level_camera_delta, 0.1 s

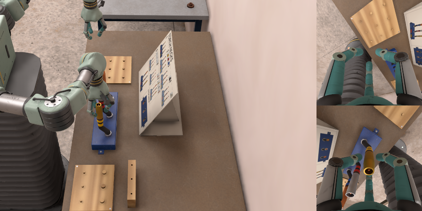R -198 1182 1108, 2 100 -2, -100 2 -4, 39, tips 0 -28 146, 24 13 146, -24 13 146. L -263 1130 1542, 0 100 0, 100 0 4, 35, tips 0 26 146, 22 -13 146, -22 -13 146. Base. Camera 1375, 2 72 69, 100 -3 0

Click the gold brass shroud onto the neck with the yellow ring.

R500486500500500500501t500500500i500500500m500500500 L500500500500500500501t500499500i500501499m500501500 B500500500
